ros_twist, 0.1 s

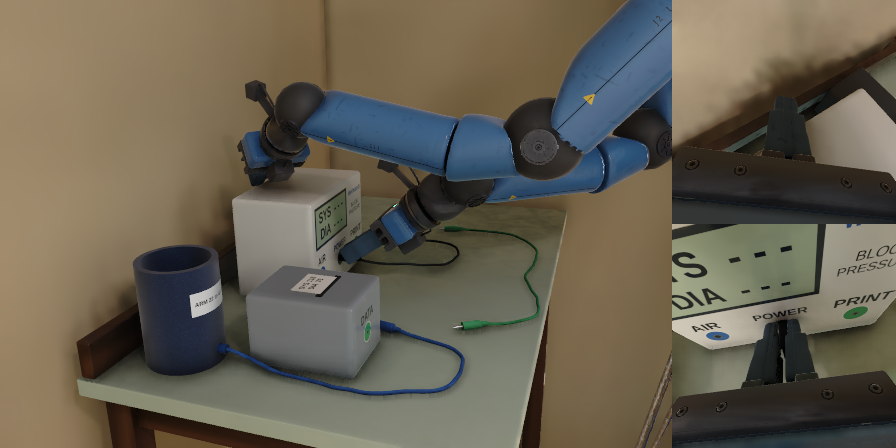R 604 80 52, 82 -1 -58, -1 -100 0, 10. L 770 77 168, 63 -52 -57, -64 -77 -1, 0. Base. Camera 251 1019 421, 36 -88 -31, -93 -36 -4

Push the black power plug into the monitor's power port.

right_twist: {linear: {x: -0.020, y: 0.002, z: -0.004}, angular: {x: -0.02, y: 0.04, z: -0.01}}
right_gripper: {position: 0.000}
left_twist: {linear: {x: 0.004, y: 0.003, z: 0.005}, angular: {x: 0.00, y: 0.00, z: 0.00}}
left_gripper: {position: 0.000}
cmd_vel: {linear: {x: 0.000, y: 0.000}, angular: {z: 0.00}}
